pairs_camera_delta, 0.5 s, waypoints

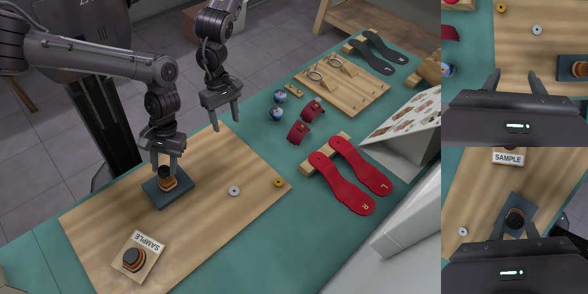R -156 61 788, -10 79 60, -96 -23 14, 41. L 16 -74 862, 19 79 59, -82 45 -35, 61. Base. Camera 796, 2 -59 -81

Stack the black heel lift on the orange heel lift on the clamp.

R: position x=-1 y=+8 z=+11 grip=-10 | base forward=+0 left=+0 turn_left=+0.0
